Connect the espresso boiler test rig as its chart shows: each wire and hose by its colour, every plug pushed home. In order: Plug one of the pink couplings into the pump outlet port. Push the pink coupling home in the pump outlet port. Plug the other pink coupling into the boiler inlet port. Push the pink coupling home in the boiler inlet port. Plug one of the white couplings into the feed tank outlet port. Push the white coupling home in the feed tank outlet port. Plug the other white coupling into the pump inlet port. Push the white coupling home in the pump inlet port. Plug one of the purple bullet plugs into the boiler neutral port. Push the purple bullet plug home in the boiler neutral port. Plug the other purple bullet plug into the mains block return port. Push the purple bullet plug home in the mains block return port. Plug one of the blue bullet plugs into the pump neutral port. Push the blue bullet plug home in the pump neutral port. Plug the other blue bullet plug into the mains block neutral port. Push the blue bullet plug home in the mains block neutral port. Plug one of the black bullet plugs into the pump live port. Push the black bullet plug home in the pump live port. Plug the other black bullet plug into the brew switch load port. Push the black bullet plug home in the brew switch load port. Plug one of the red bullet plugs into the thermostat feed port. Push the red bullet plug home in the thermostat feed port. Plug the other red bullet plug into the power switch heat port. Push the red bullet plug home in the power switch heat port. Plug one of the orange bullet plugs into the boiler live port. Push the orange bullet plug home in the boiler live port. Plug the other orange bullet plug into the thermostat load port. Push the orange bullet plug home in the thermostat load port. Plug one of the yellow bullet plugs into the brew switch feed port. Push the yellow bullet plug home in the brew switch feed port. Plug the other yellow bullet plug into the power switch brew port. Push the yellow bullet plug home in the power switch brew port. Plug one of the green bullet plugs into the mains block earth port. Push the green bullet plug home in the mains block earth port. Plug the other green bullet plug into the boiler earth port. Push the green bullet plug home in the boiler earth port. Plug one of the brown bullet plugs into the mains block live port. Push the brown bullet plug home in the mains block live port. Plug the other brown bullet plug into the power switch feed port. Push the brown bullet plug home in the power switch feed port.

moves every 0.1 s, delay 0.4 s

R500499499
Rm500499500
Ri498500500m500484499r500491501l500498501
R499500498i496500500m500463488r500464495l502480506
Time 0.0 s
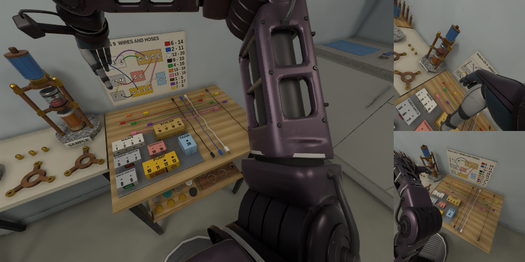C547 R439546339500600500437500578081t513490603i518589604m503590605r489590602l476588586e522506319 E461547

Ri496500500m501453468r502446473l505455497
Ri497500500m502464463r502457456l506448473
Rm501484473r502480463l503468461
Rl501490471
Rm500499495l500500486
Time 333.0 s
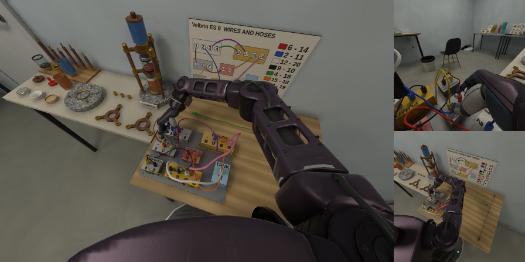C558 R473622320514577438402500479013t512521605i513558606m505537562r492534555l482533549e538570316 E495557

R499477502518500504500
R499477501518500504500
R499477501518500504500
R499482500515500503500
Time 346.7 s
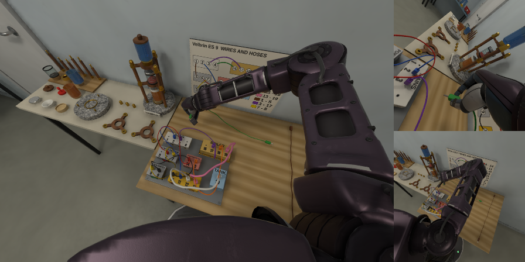C558 R492628352512598518419500559002t514529605i514548606m505538553r491536547l482535542e560547315 E495557

R494507482511483495500
R494508482511483496500
R495509483512483497500
R496510483512483498500
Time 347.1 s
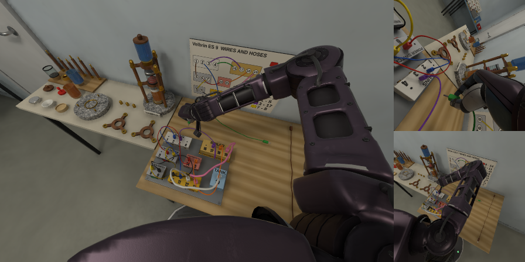C558 R491629347515594532409500542002t514529605i514548606m505538553r491536547l482535542e560549315 E495557

R496510483512482498500t500516494
R496510484513482499500
R495511484513483500500
R496512485512483501500
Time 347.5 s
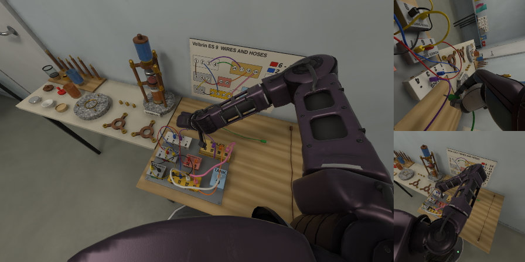C558 R489633340509586551402500518002t514529605i514548606m505538553r491536547l482535542e561553315 E495557

R497513486512483501500e510520493
R498514489510486501500
R498517492506492501500i502483493
R498513496502497500500
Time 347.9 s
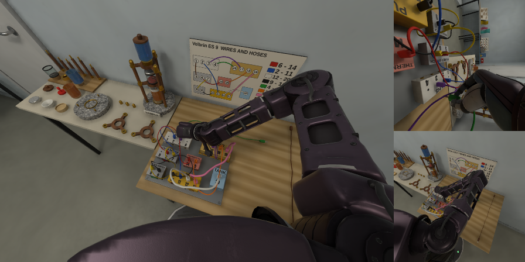C558 R487636335496576565400500495002t513529605i514548606m505538553r491536547l482535542e564561313 E495557

R498507498501499500500
hold
hold
R500500500
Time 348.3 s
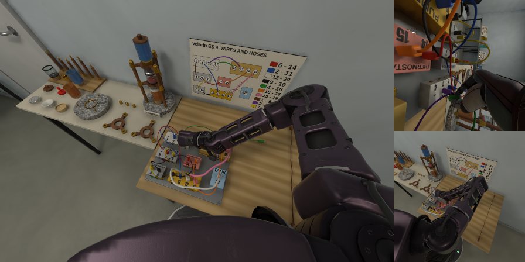C558 R486642331485568572402500479002t513529605i514548606m505538553r491536547l482535542e567569311 E495557

hold
R500497499
R499488498
R500479497
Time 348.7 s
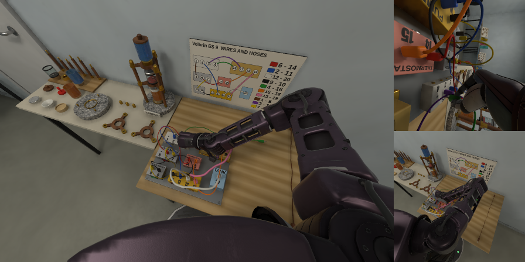C558 R486643331484568572402500479002t513529605i514548606m505538553r491536547l482535542e567571310 E495557

R501472494
R502472492e510483499
R502476490
R501483491
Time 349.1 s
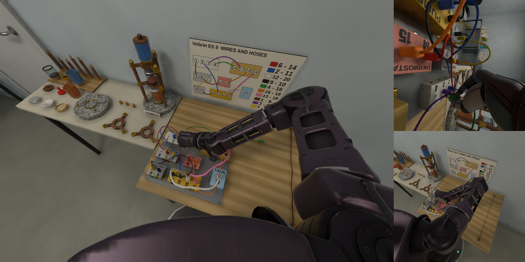C558 R486640331484568572402500479002t513529605i514548606m505538553r491536547l482535542e568569310 E495557

R500491494
R499496498
hold
hold
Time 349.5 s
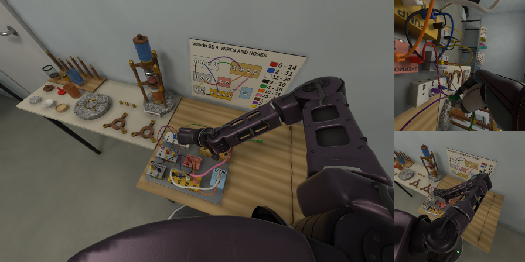C558 R487631328484568572402500479002t513529605i514548606m505538553r491536547l482535542e571563311 E495557

hold
hold
hold
R499501499
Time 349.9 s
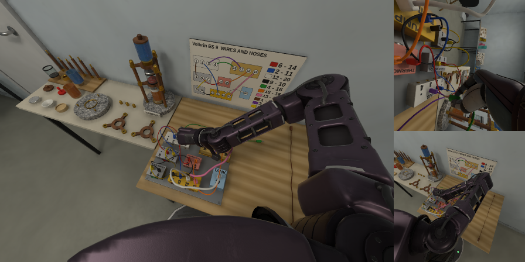C558 R487629327484568572402500479002t513529605i514548606m505538553r491536547l482535542e571561310 E495557

hold
hold
hold
R499507494
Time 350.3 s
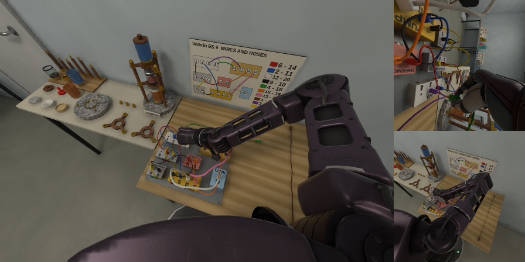C558 R487629327484568572402500479002t513529605i514548606m505538553r491536547l482535542e571561311 E495557

R499515490
R499524491
R499528496
R500528504
R501523510
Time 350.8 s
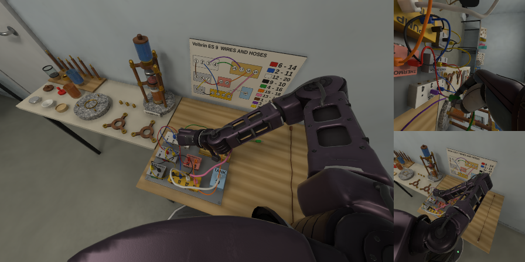C558 R487631326484568572402500479002t513529605i514548606m505538553r491536547l482535542e571562310 E495557

R502514515
R502505515e499498501
R501500510
hold
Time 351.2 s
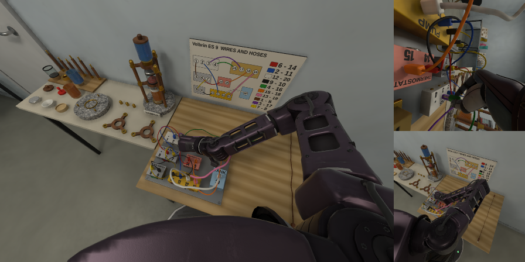C558 R487640325484568572402500479002t513529605i514548606m505538553r491536547l482535542e571571309 E495557

hold
hold
hold
R498501500496500499500
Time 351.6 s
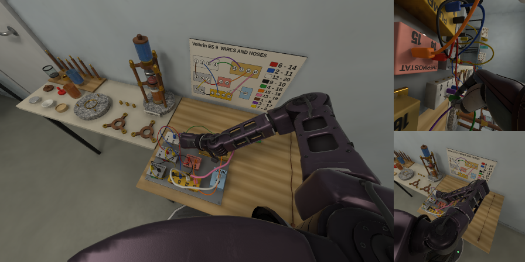C558 R488644331484568572402500479002t513529605i514548606m505538553r491536547l482535542e570572308 E495557

R497503501493500498500
R497504501
R498504500
R499503499
R499503499
R499503499
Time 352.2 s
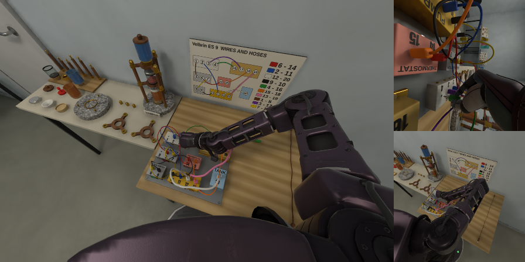C558 R487644331485571569402500479002t513529605i514548606m505538553r491536547l482535542e569571309 E495557

R499503499
hold
hold
hold
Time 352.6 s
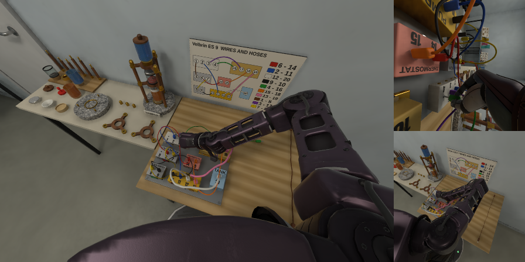C558 R487646331485572568402500479002t513529605i514548606m505538553r491536547l482535542e568572310 E495557

R500501500t503518493i503482492
R500502500t503519493i503481492
R501504500
R502505500
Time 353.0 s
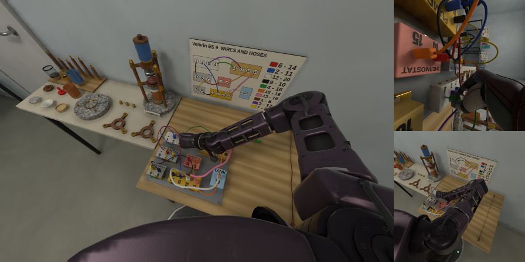C558 R487647331485572568402500479002t512529605i514548606m505538553r491536547l482535542e568572309 E495557

R502506501
R502507501
Rt505517493
Rt507517493
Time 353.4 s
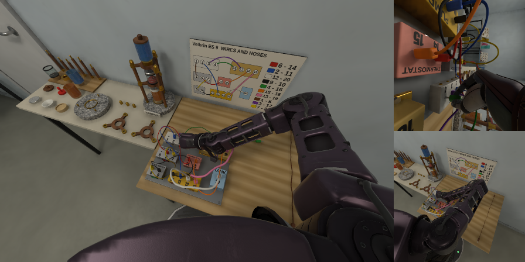C558 R487647331485572568402500478001t511530604i516548606m505538553r491536547l482535542e568573309 E495557

hold
hold
R502504503t509518493i502478490
R503504504
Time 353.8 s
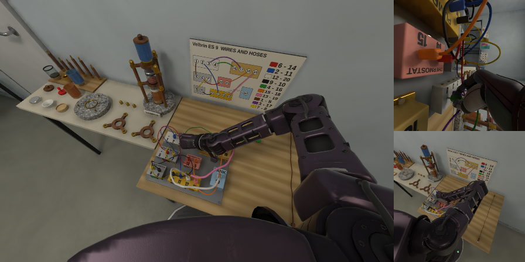C558 R487648331485572568402500478000t509531604i516549606m505538553r491536547l482535542e569574309 E495557

R503505504
R501503502
hold
hold
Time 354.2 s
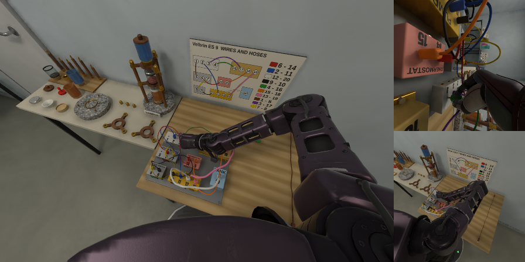C558 R488648331485572568402500478000t511530604i514549606m505538553r491536547l482535542e569574309 E495557

R500502502t503510497i502489496
R500501501t499500500i500500501
R499500501t500498500i500502500
R499499500t500496500i500503499
R499497499t500494500i499504498m500500502r500500501l500499501
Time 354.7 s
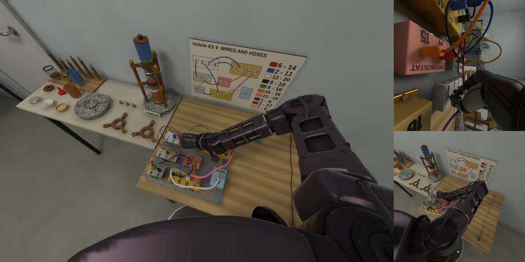C558 R488648332485572568402500478001t513530604i513549606m505538553r491536547l482535542e569574309 E495557

R499495498i500505497m500500503r500499504l500498504
R498490499t500498500i500503498m500499503r500499503l500499503
R497486500t500505500i501496500m500499508r500498507l501498506
R497486500t500505500i500498501l501499505
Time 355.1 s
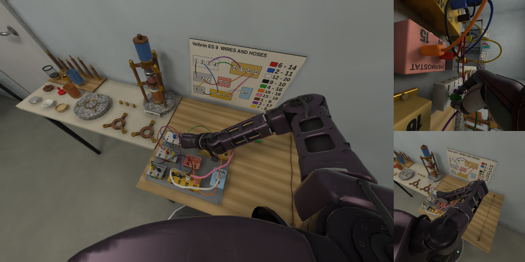C558 R488648331485572568402500478005t513527604i513551607m505538553r491536547l482535542e569574308 E495557

R498489499t500505500i500498501
Rt500504500i500496500
Rt500504500i500495500
Rt500504500i501494500
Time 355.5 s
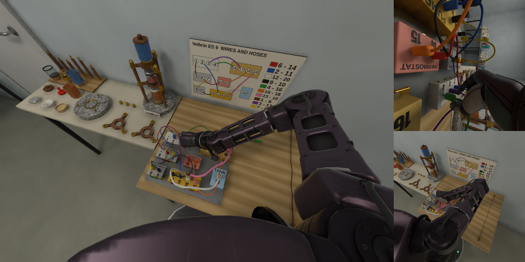C558 R488645332485572568402500479008t513525604i513554605m505537557r492534551l482533546e569571309 E495557

R499500500t500504500i501495500
R499502500t500504500i501494500
R499504500t500504500i501494499
R500505499t500505500i501494499
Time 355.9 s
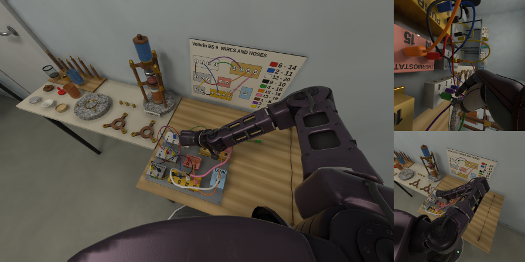C558 R488642331485572568402500479000t513530604i513550606m505537562r492533555l482533550e569569310 E495557

R500506499t501506500i501493498
R501507499499500500500t502507499
R501508500t503510496i501489496m500500499l500500499
R501509500t505519493i503482492m500500497r500500498l500500498
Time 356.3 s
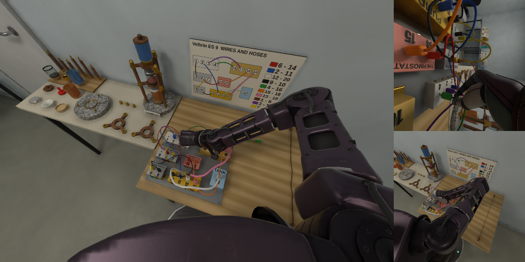C558 R487643332485572568402500479000t512533605i514546606m505537562r492533555l482533550e569569310 E495557

R501509500t507525490i505476488
R501510500m500500497r500500497l501500498
R502511501m500500497l501500498
Rt507523490r500500498
